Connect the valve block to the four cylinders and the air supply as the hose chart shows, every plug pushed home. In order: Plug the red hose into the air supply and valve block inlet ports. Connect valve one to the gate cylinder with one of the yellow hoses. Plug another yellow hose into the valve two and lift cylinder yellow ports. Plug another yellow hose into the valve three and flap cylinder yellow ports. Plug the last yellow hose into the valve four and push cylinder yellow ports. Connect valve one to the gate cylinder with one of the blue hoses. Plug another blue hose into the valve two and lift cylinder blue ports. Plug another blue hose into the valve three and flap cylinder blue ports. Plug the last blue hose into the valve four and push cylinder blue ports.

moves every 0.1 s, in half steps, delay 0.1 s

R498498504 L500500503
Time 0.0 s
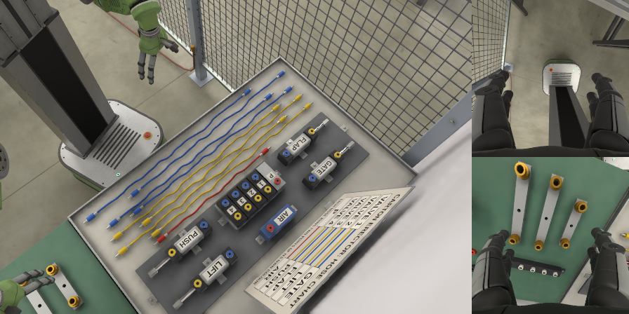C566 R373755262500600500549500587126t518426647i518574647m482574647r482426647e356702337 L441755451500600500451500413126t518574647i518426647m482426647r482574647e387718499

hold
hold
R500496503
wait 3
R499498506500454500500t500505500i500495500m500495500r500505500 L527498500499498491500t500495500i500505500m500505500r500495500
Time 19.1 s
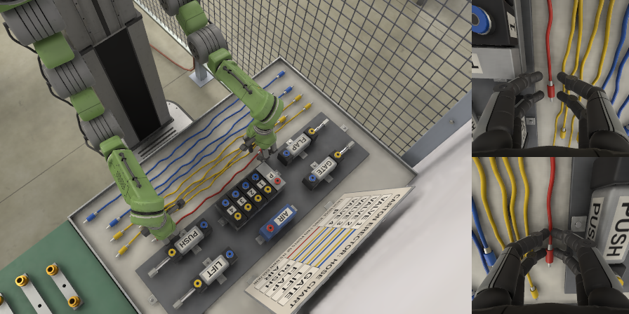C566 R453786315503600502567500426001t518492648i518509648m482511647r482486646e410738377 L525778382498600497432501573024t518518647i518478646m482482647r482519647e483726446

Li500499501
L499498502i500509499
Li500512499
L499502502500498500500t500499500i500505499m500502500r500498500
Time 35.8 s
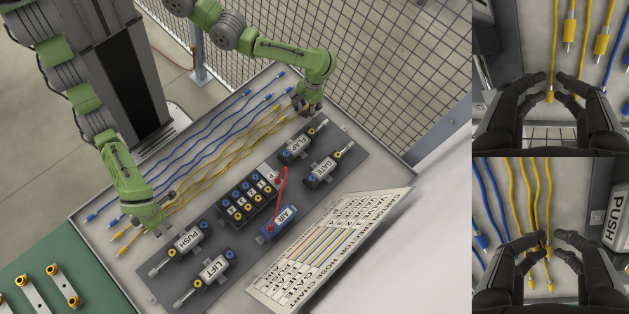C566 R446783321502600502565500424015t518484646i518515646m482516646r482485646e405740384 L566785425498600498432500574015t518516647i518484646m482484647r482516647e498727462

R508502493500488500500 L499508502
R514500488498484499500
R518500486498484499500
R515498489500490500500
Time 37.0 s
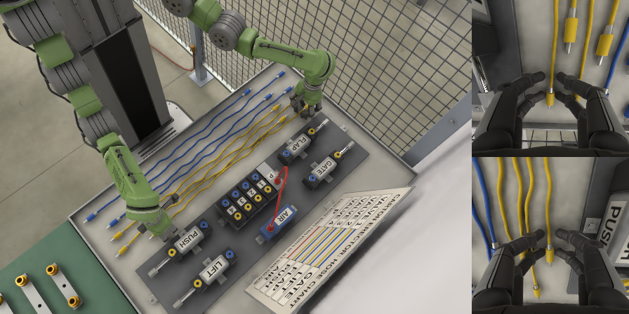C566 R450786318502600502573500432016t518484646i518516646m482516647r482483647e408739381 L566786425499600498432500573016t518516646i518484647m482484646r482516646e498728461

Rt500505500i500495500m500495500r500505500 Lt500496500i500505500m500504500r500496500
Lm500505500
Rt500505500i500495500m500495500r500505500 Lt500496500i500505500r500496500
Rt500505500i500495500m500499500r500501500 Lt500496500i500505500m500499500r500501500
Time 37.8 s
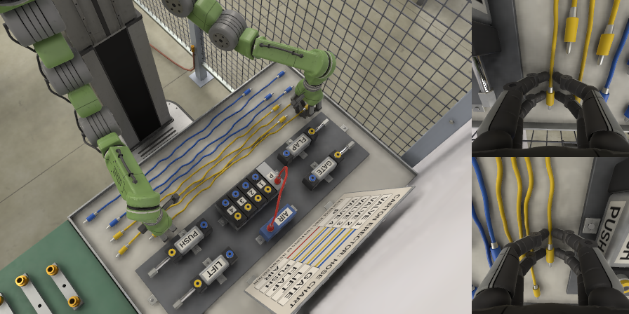C566 R450786318502600502573500432002t518491648i518509648m482514646r482485646e408739381 L566786425499600498432501573003t518510647i518491647m482486647r482515646e499728462

Rt500504498i500496498m500499500r500501500 Lt500498499i500503499
Rt500509496i500488495m500491498r500508498 Lt500494497i500510496m500508497r500493498
Rt500513494i500482492m500485495r500515495 Lt500489495i500516493m500514495r500487495
Rt500515493i500479490m500483493r500517493 Lt500486494i500520490m500518493r500483493
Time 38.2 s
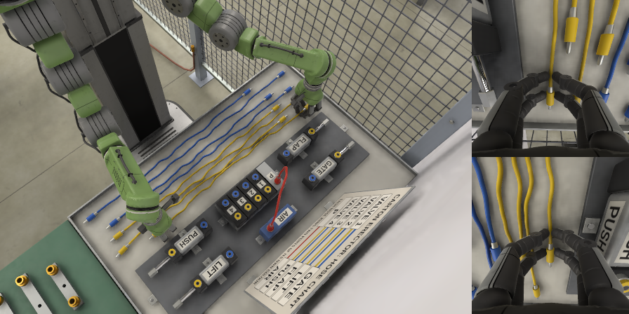C566 R450786318502600502573500432001t518492648i518509648m482512646r482487646e408738380 L566786425499600498432501573002t518509647i518491647m482488646r482513646e499728462

Lm500516493
hold
hold
R502470501499508502500 L497470500497494498500
R504438501497516500500 L500438497492488497500
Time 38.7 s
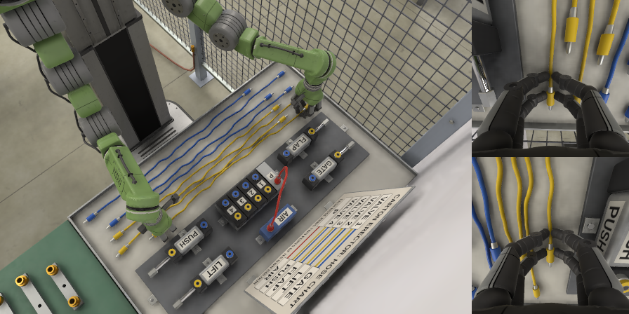C566 R450784318502600502572500430001t518492648i518509648m482512646r482487646e408738380 L566784425499600497431501572002t519509647i518491647m482488646r482513646e498727462

R508430499494526498500 L504430495486482495500e497494508
R508446499494536498500e505490496 L501444498482476494500e493500512
R510456497495538496500 L501452498479474495500
R512460494495538496500 L504454495476474495500
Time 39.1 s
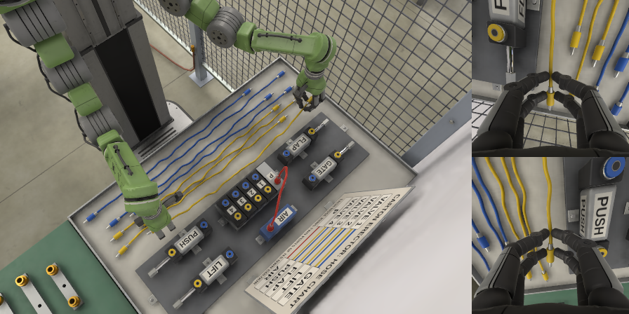C566 R452771317504600497553495415001t518492648i518509648m482512646r482487646e409735379 L567771424505599485421513559002t519509647i518491647m482488646r482513646e496727465

R512464494494538495500 L505456494475476494500
R512464494493538492500 L506458495472476494500
R511464495493536492500 L505460494469476495500
R512466497492534491500 L505462494468478496500
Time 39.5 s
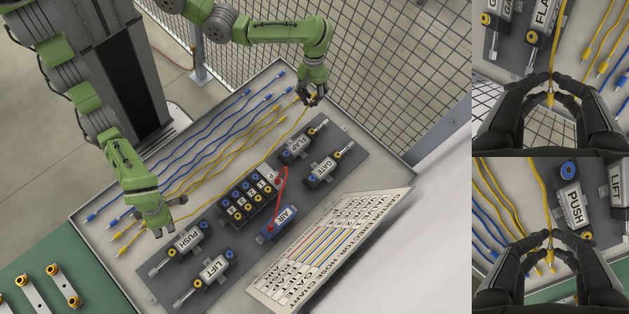C566 R455764316506599491527489404001t518492648i518509648m482512646r482487646e410733379 L569762421513593467412527540001t519509647i518491647m482488646r482513646e492727469

R516470499493534490500 L504466495468480496500
R516474499493534490500 L505470494465480497500
R516478499491532488500 L503476492464480498500
R516480499492532487500 L502480494466482500500
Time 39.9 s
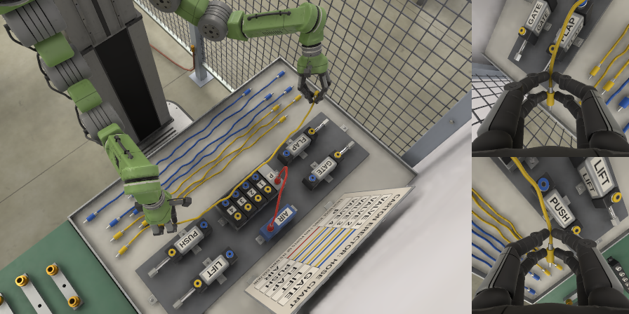C566 R459758315511598483501482402001t518492648i518509648m482512646r482487646e411732381 L570755419522582447408536518001t519509647i518491647m482488646r482513646e487730474

R516482502493532485500 L501480496466484500500
R516484502492532484500 L502482494464484501500
R515486503492532484500 L504484495463484503500
R515486503493530482500 L502484497463484503500
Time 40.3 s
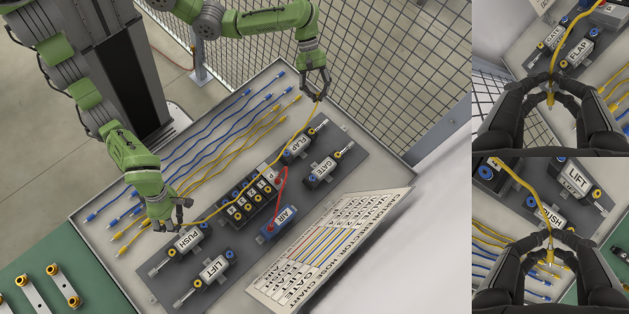C566 R463755315516595474475478405001t518492648i518509648m482512646r482487646e411733383 L572751417528567431407536497001t519508647i518491647m482488646r482513646e482733477

R518486503491530481500 L502486497463486503500
R516486502493532480500 L502486497463488503500
R516488502494532478500 L501488496464488506500
R518488503494532478500 L502488497464488508500
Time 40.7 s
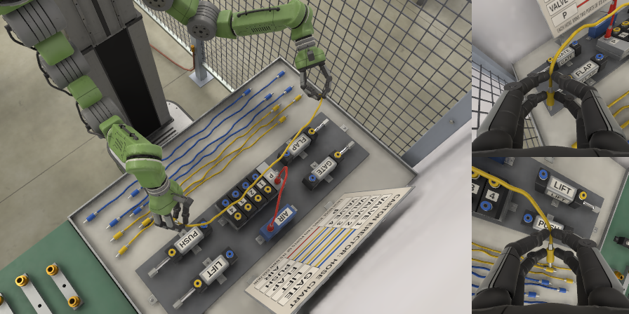C566 R467752315523591465451479415000t518492648i518509648m482512646r482487646e410735387 L573748416534547419407530479001t519508647i518491647m482488646r482513646e477737479

R518492503494530478500 L502492497467490511500
R516494505493530475500 L504492495470492510500
R517496507493530475500 L504496495472492512500
R518498509493528475500e491524523 L504498495473492513500e497502500
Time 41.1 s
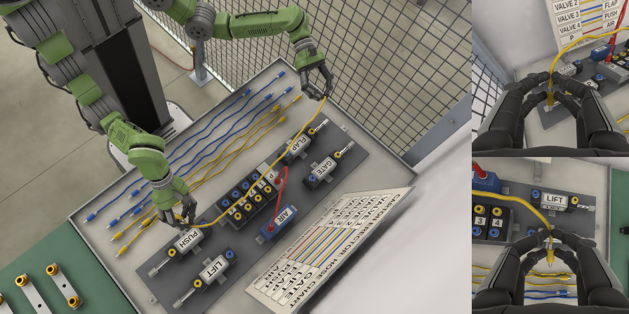C566 R472750315529584455430486430000t518492648i518508648m482512646r482487646e408738391 L574746414536531412407516467001t519508647i518491647m482488646r482513646e475739480

R519500511493526472500 L503500492476494512500
R521502518490524470500 L503500490479496512500
R530502527484516471500 L502498487481496509500
R539502538477508473500 L501498486486496505500
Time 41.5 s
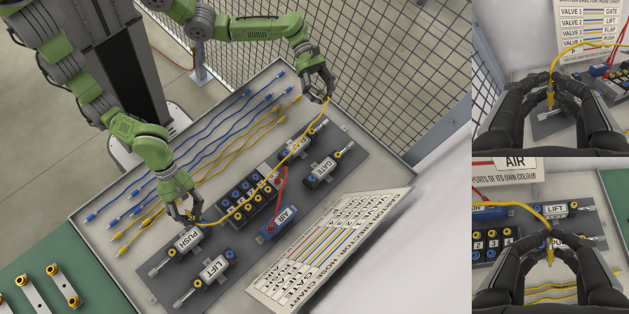C566 R478751319537574443418497443000t518492648i518508647m482512646r482487646e405743398 L575746412537520409407502462001t519508647i518491647m482488646r482513646e475739480

R544502545472498474500 L498498486492498501500
R544502545471488476500 L496500485494500498500
R542502544472482477500 L495500484494500498500
R542502544472480477500 L495498484496498499500
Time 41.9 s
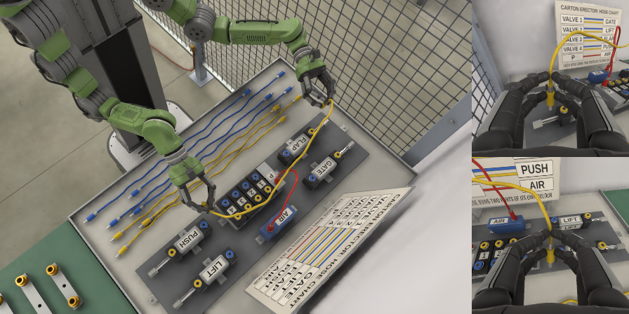C566 R488750328552553433421500439000t518493647i518508647m482512646r482487646e396748408 L575746409538515409408500461001t519508647i518491647m482488646r482513646e475740479

R541504542474476478500 L496498485497498498500
R538502540477474478500 L495498486497498498500
R537502537478474476500 L495498486
R539504538479474477500 L493500485498496499500
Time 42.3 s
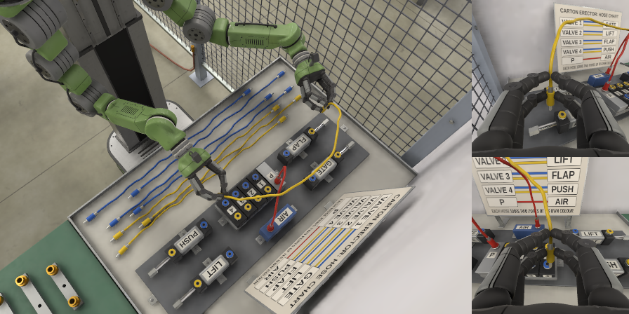C566 R498750336570532436433500426000t518493647i518508647m482512646r482487646e389750413 L575746405539513409408499460001t519508647i518491647m482488646r482513646e474740479

R539504538479474477500 L496500485497496498500
R540502537482474474500 L495498484497496498500
R542504538483476473500 L497496483497496498500
R542504538483478473500 L496500482497496500500
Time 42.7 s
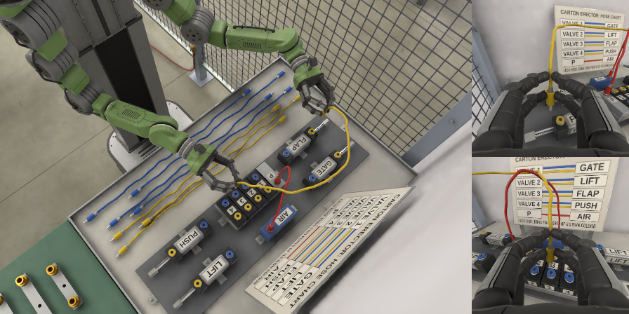C566 R507750345584510447447500415000t518493647i518508647m482512646r482487646e387751415 L574746402542511410410500457000t519508647i518491647m482488646r482513646e473741478

R532504531487486478500 L498500486497498500500
R522502524490492483500 L497500490498498499500
R521502525492490487500 L498500493
R519502519494494488500 L498500493498498499500
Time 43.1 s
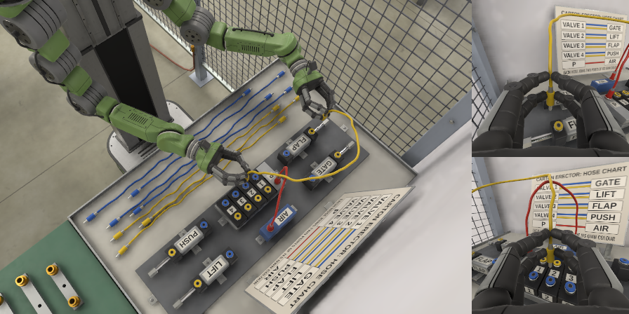C566 R513751351589494455455500411000t518493647i518508647m482512646r482487646e389752414 L574746399544509411410499456000t519508647i518491647m482488646r482513646e473741478

R513500512495498489500 L499498492
R517500517494498488500 L500500490498496499500
R528504526492500484500 L508506479495494496500
R534504528491506481500 L516512465494492495500
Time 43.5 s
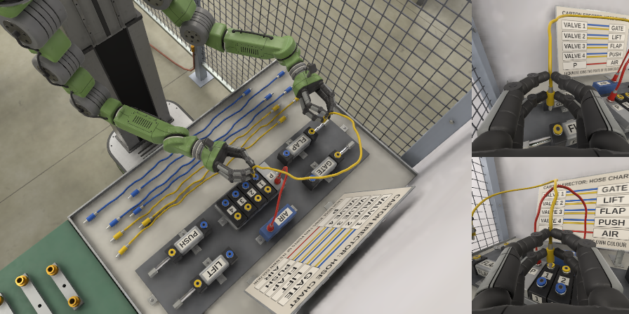C566 R518751354589483457456500410000t518493647i518508647m482512646r482487646e392752412 L575747396546507412412500453000t519508647i518491647m482488646r482513646e473742477

R529504511494518491500 L523512462494492495500
R521502495499526502500 L524512468494492498500
R518502486506530509500 L522512467494492498500
R521502478511532515500 L524512461494494495500
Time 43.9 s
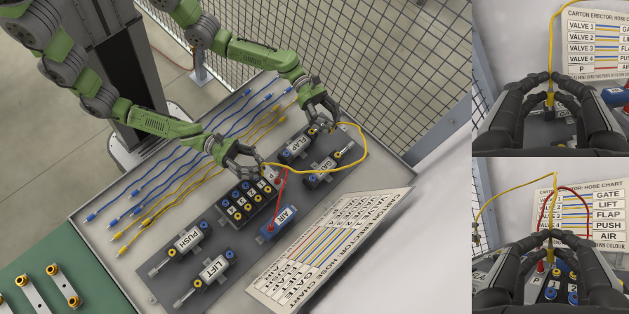C566 R523752354580482443442500419000t518493647i518508647m482512646r482487646e400750411 L581750388552502414414499448000t519508647i518491647m482488646r482513646e478742473

R527504470514530518500 L528512451494496495500
R535506466514528515500 L533514445495496496500
R528506471511520513500 L526514455
R512502487505510506500 L511506478498498499500
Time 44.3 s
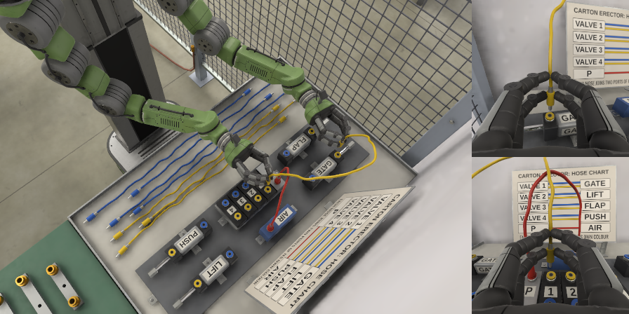C566 R530754347568496427427500432000t518493647i518508647m482512646r482487646e412746410 L588753377554497416416499446000t519508647i518491647m482488646r482513646e487742467

hold
R493494502
hold
hold
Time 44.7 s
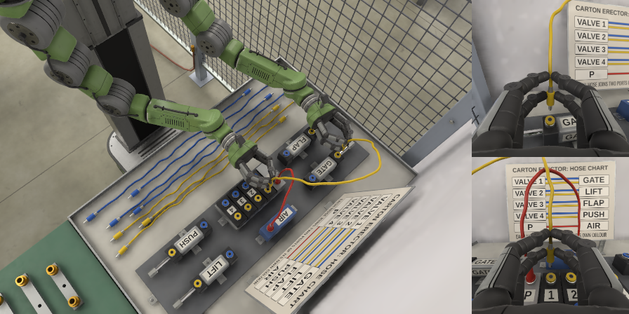C566 R530753347567496426426500433000t518493647i518508647m482512646r482487646e413745410 L588753377554496416416499446000t519508647i518491647m482488646r482513646e487742466

hold
L498500499
R497498498
R496496499500500500500
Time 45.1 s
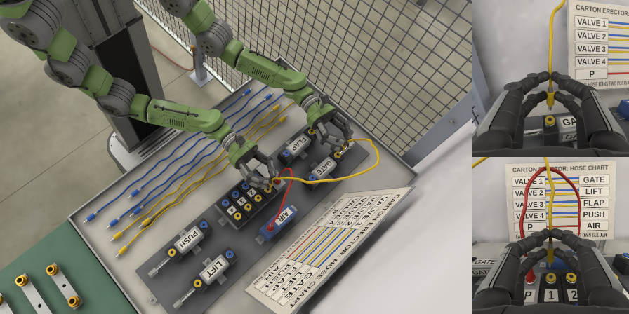C566 R530754346567497426426500433000t518493647i518508647m482512646r482487646e413745409 L588754377554497416416499446000t519508647i518491647m482488646r482513646e487742466

hold
hold
hold
hold
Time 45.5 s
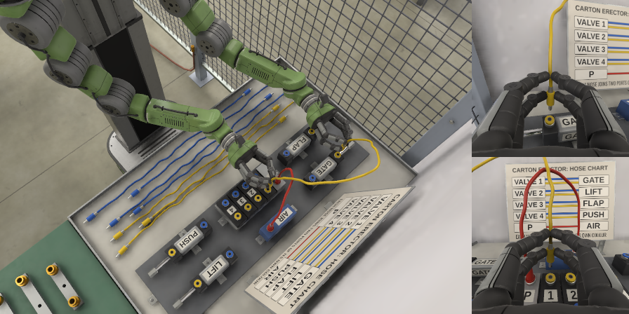C566 R530754346567497426426500433000t518493647i518508647m482512646r482487646e413745409 L588753377554497416416499446000t519508647i518491647m482488646r482513646e487742466

hold
R496514502 L498514499
R494530501 L498528499501502498500
R496530502 L498528499
R497522500 L497518500
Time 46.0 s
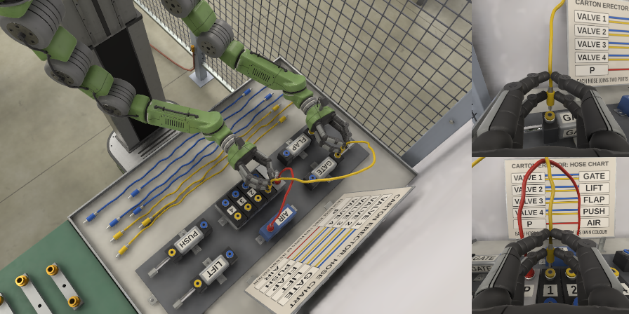C566 R530758346567497426426500433000t518493647i518508647m482512646r482487646e413746409 L588758377553497415415500447000t519508647i518491647m482488646r482513646e488742466

R499516502 L496516502
R498514503 L494514501
R495508504 L496508502
R496504502
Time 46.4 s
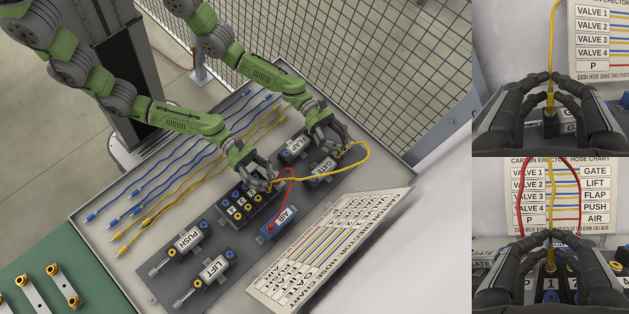C566 R530761347567496426426500433000t518493647i518508647m482512646r482487646e414746409 L588761377553496415415500447000t519508647i518491647m482488646r482513646e489742466

L497502500
hold
hold
hold
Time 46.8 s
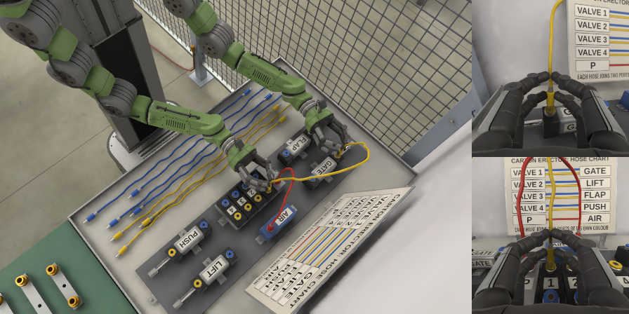C566 R530761347567496426426500433000t518493647i518508647m482512646r482488646e414746409 L588761377553496415415500447000t519508647i518491647m482488646r482513646e489742466

R497510500502500501500 L497510500
R497518500503500502500t500521488i500471483m500474486r500525487 L497520500502500501500t500481490i500530483m500525487r500474487
R497528500t500530481i500460471m500462475r500537477 L497528500503500502500t500472482i500541471m500537476r500463476
R497534500505500504500t500531480i500458469m500461474r500538475 L497536500506500505500t500471481i500542469m500538474r500461475
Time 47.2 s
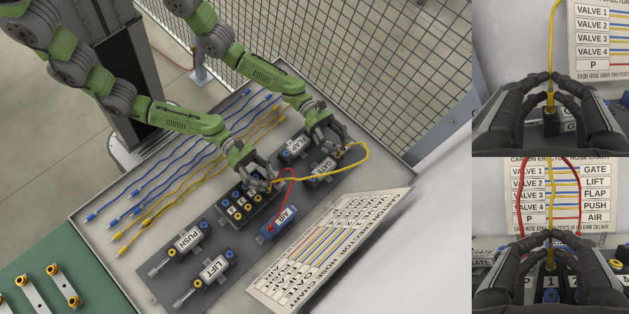C566 R530763347567497426426500433000t518493647i518507647m482512646r482488645e415745409 L588763377553497415415501447000t519507647i518492647m482489646r482513646e490742465

R497534500506500505500 L497536500
R496540499m500461473 L496542502506500505500
R497542500505498506500 L497546500
R498538499 L498540499
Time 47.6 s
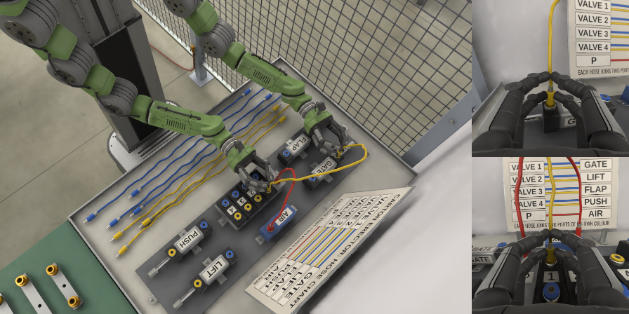C566 R530764347567498426426501433000t518494647i518507647m482512646r482489645e416745409 L588764377553498415415501447000t519507646i518492647m482489645r482512646e491742464

L497542500
L497542500505500506500
hold
Ri500459469
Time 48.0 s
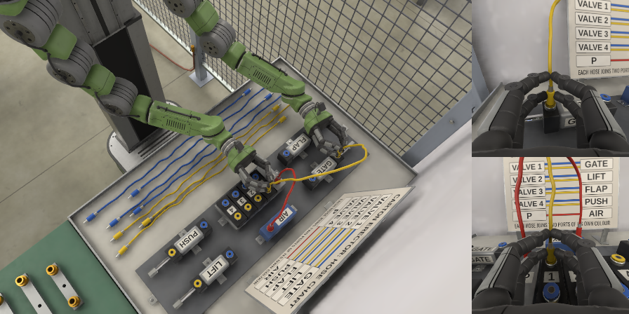C566 R530764347568498426426501432000t518494647i518507647m482512646r482489645e416745409 L588764377553498415415501447000t519507646i518492647m482489645r482512646e491742464

hold
R498534499 L498536499
R498514499502500504500 L498516499504500505500
R498496499500500503500 L498494499500500503500
R498492499 L498492499
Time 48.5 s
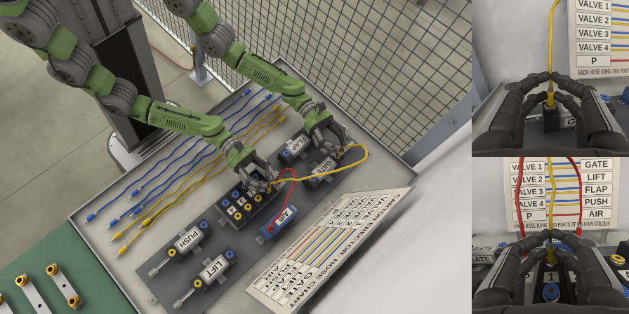C566 R530764347568498426426500432000t518494647i518507647m482512646r482489645e415746409 L588764377553499415415500447000t519507646i518492647m482489645r482512646e490742465

L497492500
hold
hold
hold
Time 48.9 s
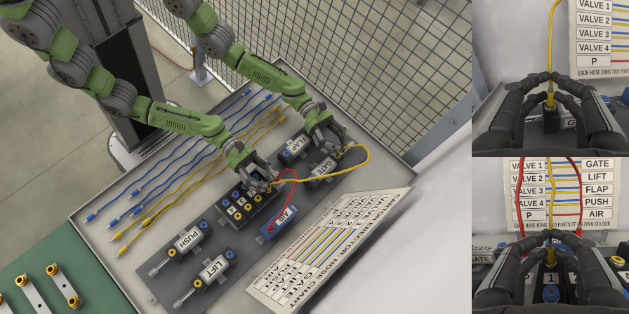C566 R530764347568499426426500432000t518494647i518507647m482512646r482489645e414746409 L588764377553499415415500447000t519507646i518492647m482489645r482512646e489743466

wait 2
R496496502m500461474 L497496500
R496498502t500524484i500466476m500467480r500531481 L496498502t500477486i500534477m500531481r500468481
R495500504t500507494i500487491m500485493r500514494 L495498504t500493494i500514491m500513493r500485493
R491498506498498499500t500492499i500507499m500503500r500497500 L491498508t500508499i500494498m500496500r500502500
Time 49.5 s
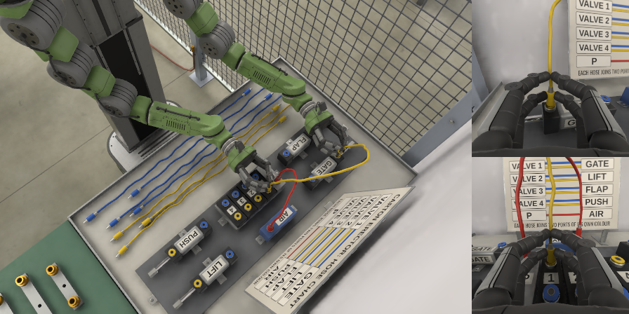C566 R530764347568499426426500432000t518493647i518507647m482512646r482488645e414746409 L588764377553499415415500447000t519507647i518492647m482489645r482513646e489743466

R480492517495488496500t500489500i500511500m500506501r500493501 L478492531500502500500t500511500i500490500m500493501r500506501
R467486528493476492500t500488501i500512500m500506500r500493501 L465486551500504500500t500511502i500488501m500493501r500506501
R462486532489470492500t500493501i500508501m500505500r500495501 L459484559501508498500t500506501i500492501
R465488527482468494500t500499500i500502500m500502500r500499500 L464484553502512494500t500501500i500498500m500498500r500501500
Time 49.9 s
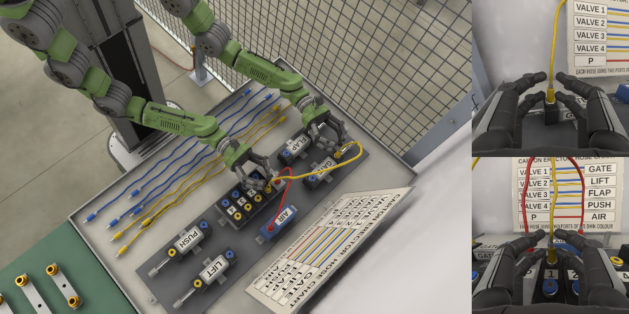C566 R526762351576493435435500424020t518481647i518518646m482517647r482482646e404749411 L583762384552499414414500448020t519518647i518482647m482483646r482518647e482745471

R472494521477468501500 L468490544506512492500
R476498519477472508500 L471494536510512490500i500501500
R479496519475478514500m500499500 L471494533514514491500
R476494519473482520500 L468492534519514491500
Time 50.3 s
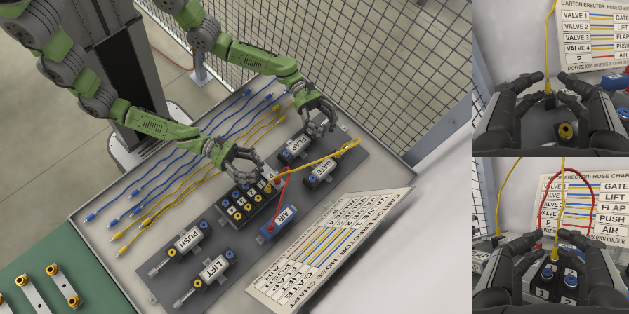C566 R521760356588487454452485413021t518482646i518518646m482519647r482482646e394752412 L577760394544501410410508456021t519519646i518482646m482482646r482518646e477746476

R474494518474490525500 L467490535523514492500
R473494517479498529500 L465490534526512492500
R474492515483500530500 L469492529525512493500
R476492512484502528500e476490509 L474494525524512495500e498498503
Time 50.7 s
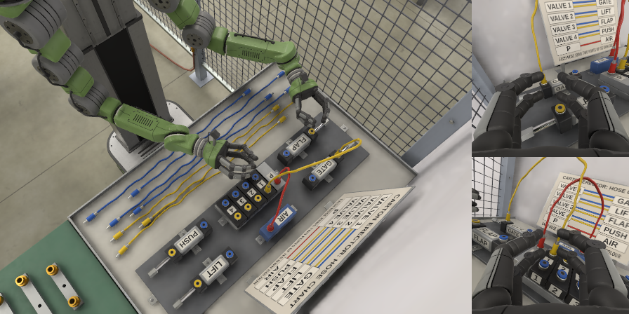C566 R516759360592498461463462415021t518482646i518518646m482518646r482482646e387752415 L569759401536515408408520467020t519518646i518482646m482482646r482518646e472745479

R480492507485502531500e489492505 L476496522524512495500e498490503
R478494503485504534500 L477496521525512493500
R473496500485506534500 L478496516526512495500
R470494493485508534500 L481492509526512495500
